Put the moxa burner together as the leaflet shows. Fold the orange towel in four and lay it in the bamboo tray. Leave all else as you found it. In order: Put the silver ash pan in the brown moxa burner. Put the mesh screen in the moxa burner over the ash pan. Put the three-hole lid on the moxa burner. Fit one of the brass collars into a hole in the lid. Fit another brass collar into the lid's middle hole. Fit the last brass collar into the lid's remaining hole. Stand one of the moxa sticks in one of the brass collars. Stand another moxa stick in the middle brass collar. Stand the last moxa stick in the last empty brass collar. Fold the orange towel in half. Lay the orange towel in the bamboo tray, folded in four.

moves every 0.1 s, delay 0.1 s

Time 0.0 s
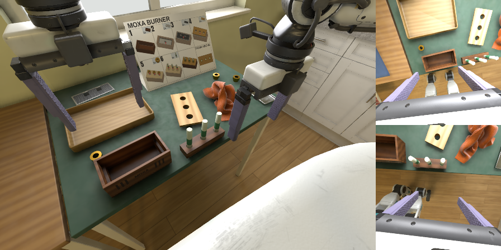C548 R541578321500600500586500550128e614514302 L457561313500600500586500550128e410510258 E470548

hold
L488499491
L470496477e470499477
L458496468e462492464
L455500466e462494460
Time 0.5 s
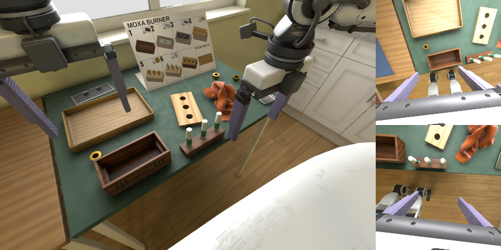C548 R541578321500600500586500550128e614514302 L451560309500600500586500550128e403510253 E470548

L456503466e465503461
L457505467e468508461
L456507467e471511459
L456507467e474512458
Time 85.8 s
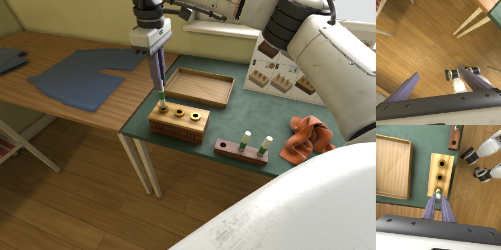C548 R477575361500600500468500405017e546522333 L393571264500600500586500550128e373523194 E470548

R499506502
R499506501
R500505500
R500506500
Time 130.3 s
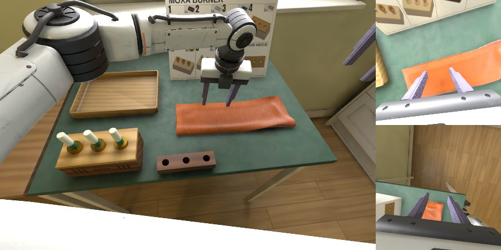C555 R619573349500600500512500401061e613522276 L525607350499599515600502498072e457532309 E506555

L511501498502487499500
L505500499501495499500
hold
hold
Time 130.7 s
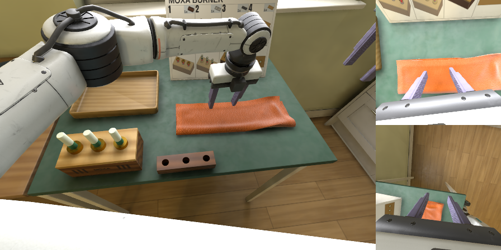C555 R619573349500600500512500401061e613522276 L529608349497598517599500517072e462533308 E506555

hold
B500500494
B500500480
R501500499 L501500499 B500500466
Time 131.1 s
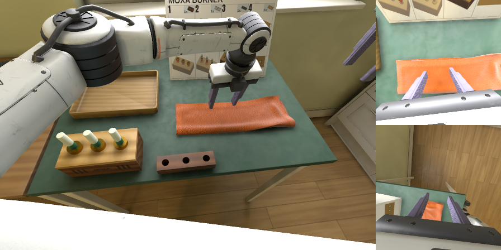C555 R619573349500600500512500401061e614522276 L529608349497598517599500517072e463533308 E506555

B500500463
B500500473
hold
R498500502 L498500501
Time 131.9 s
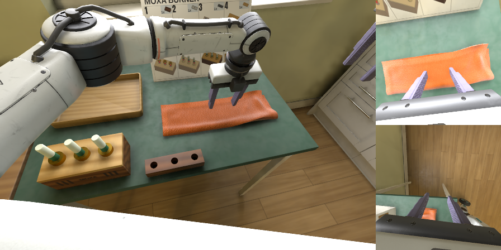C555 R619573350500600500512500401061e613522276 L529608349497598517599500517072e462533308 E506555

hold
R500500500 L500510499
L501521499
L502525499500499500500
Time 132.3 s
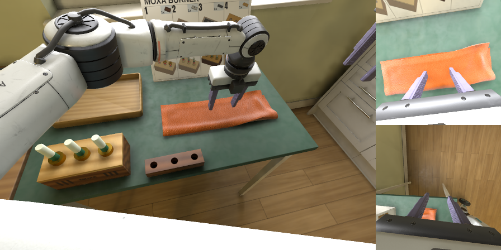C555 R619573349500600500512500401061e613522276 L529611349497598517599500517072e462533308 E506555

L501522499
L501513499
hold
hold
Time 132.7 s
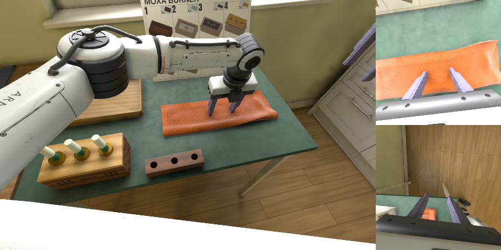C555 R619573349500600500512500401061e613522276 L530617349497598517598500518072e464538308 E506555

hold
L500503499500500500490
L500503499500500500490
L500503499499500500490
L500503500499500500490
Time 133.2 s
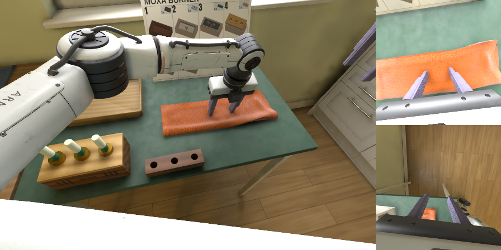C555 R619573349500600500512500401061e613522276 L530617349497598518598500518069e464538308 E506555

L500503500500500500490
L500503500500500500490
L500503499500500500490
L500503499500500500490
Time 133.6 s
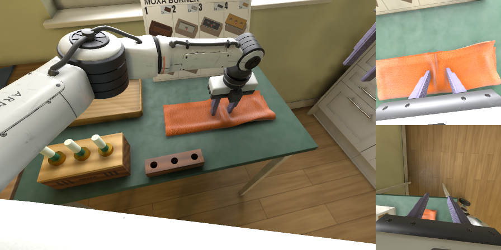C555 R619573349500600500512500401061e613522276 L530617349497598517598500518044e464538307 E506555

L499503500500500500490
L499503500499500500490
L500503500499500500490
L500503500500500500490
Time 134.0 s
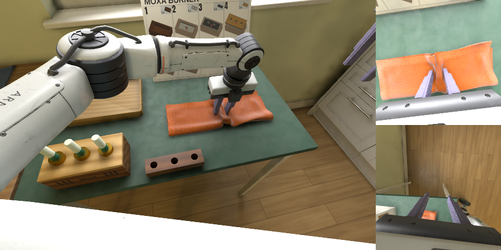C555 R619573349500600500512500401061e613522276 L530617349497598517598500518033e464538308 E506555

L500503499500500500490
L500503499500500500490
L499503499500500500491
L499503499500500500491
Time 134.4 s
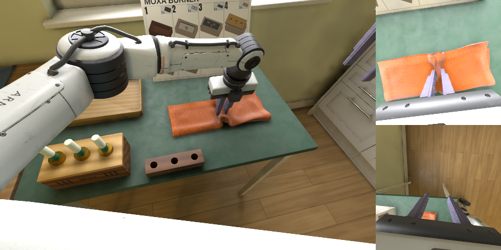C555 R619573349500600500512500401061e613522276 L530617349497598517598499518017e464538308 E506555

L499503500499500501493
L499503500499500501493
L499503499500500500493
L499503499500500500500
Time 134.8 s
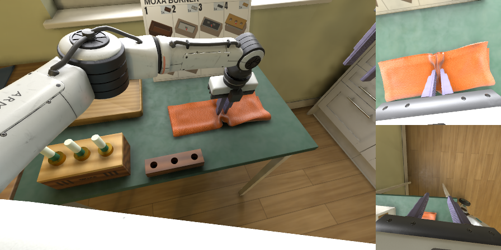C555 R619573349500600500512500401061e613522276 L530617349497598517598500518014e464538307 E506555

hold
hold
L496480501
L493457502e490474505
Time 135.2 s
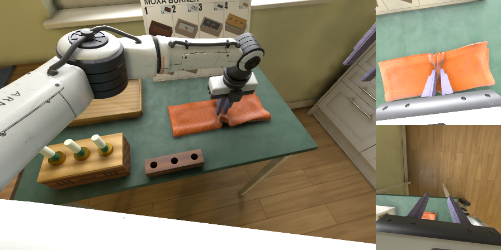C555 R619573349500600500512500401061e613522276 L530617349497598517598500518013e463538308 E506555

L490446503e488469504
L487446502e487471503
L481448505e482472502
L476451507e479472501
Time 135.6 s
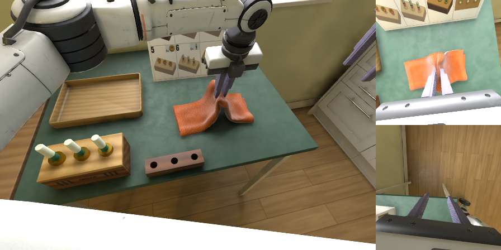C555 R619573349500600500512500401061e613522276 L524593350497598517598500518013e458527309 E506555

L472453507
L470455508
L468457509
L466460510
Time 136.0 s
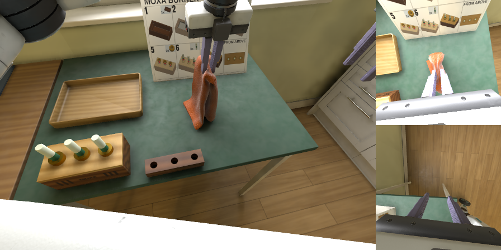C555 R619573349500600500512500401061e613522276 L512573353497598517598499518013e448516309 E506555

L461465511
L456472512
L451482513e466492496
L449491514e465496495
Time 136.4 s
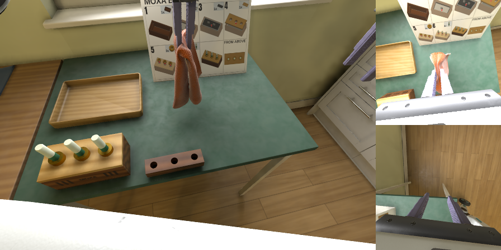C555 R619573349500600500512500401061e613522276 L494559358497598517598499518013e435510308 E506555

L448496515e465500494
L447499515
L447501515
L447503514
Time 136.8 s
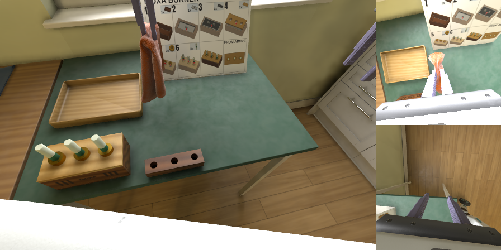C555 R619573349500600500512500401061e613522276 L470557365497599517598499518013e419509306 E506555

L449509514
L452518512e473509491
L459531505
L465538498
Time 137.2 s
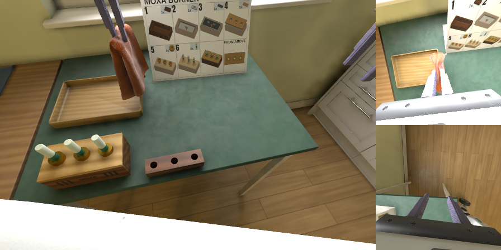C555 R619573349500600500512500401061e613522276 L451561370497599517598500518013e407513302 E506555

L462536494
L456530492500499500500
L455530492
L458533492e474512480
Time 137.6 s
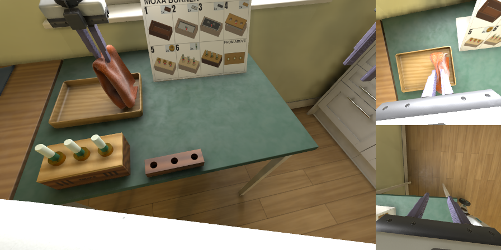C555 R619573349500600500512500401061e613522276 L431578367497598517598500518013e392522295 E506555

L459535492
L460535493
L460535493
L462534493
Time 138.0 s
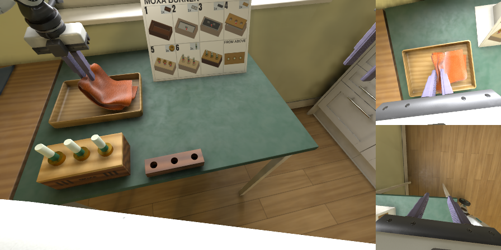C555 R619573349500600500512500401061e613522276 L413594364497599517598500518013e382528286 E506555

L466531494
L470527495
L473524495
L477522496
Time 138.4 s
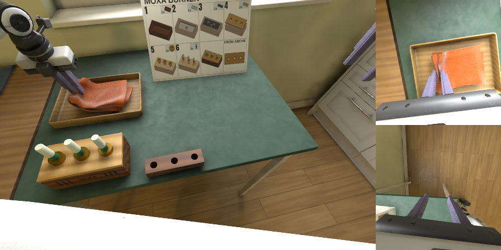C555 R619573349500600500512500401061e613522276 L398607361497599517598500518013e376533279 E506555

L486513498
hold
L500500500500500501500
hold
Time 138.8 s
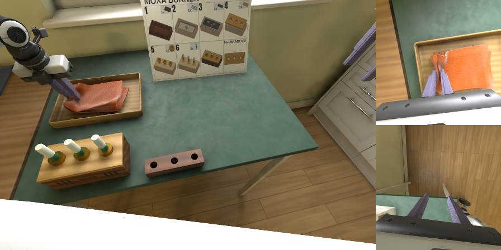C555 R619573349500600500512500401061e613522276 L393612360497598517598500518013e374535277 E506555

L500500500500500500531
hold
hold
hold
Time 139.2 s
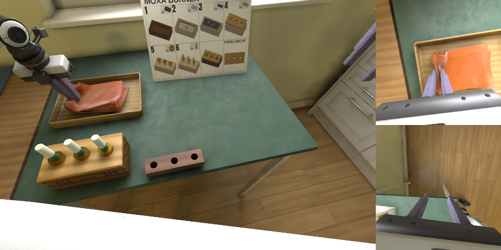C555 R619573349500600500512500401061e613522276 L393612360497598517598500518023e375535277 E506555

hold
hold
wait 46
L500497499
L500482495
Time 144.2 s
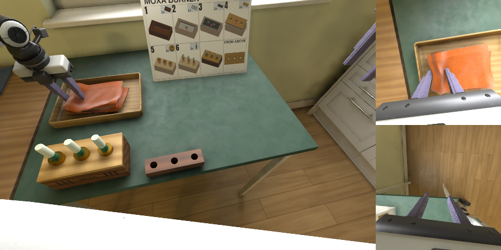C555 R619573349500600500512500401061e613522276 L393612360497598517598500518044e375535277 E506555

Re500500501 L499465490e494487490
L495458482
L489459473
L485462467
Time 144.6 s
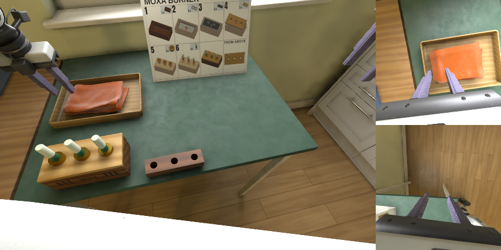C555 R619573349500600500512500401061e613522276 L392599356497598518598500518044e371531272 E506555

L483463463
L482464462
L482465463
L484470467
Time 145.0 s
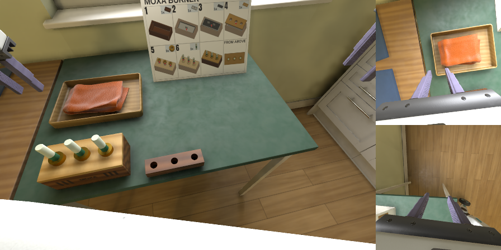C555 R619573349500600500512500401061e613522276 L384581338497598518598500518044e365529257 E506555

L487476474
L493486485
hold
hold
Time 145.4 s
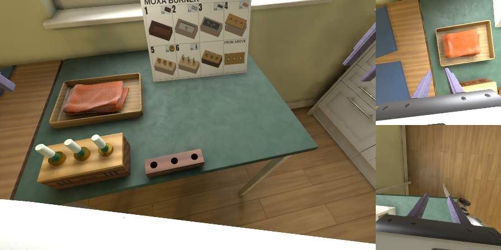C555 R619573349500600500512500401061e613522276 L380572329497598518598500518044e363530249 E506555

hold
hold
hold
hold
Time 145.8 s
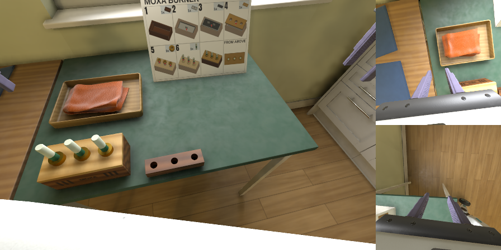C555 R619573349500600500512500401061e613522276 L380572329497598517598500518044e363530249 E506555

hold
hold
hold
hold
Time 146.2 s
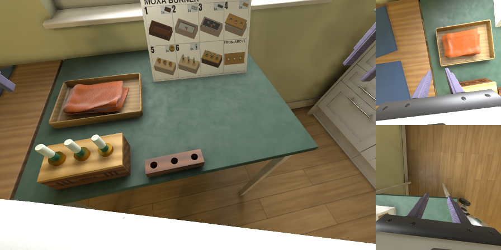C555 R619573349500600500512500401061e613522276 L380572329497598517598500518044e363530249 E506555

done
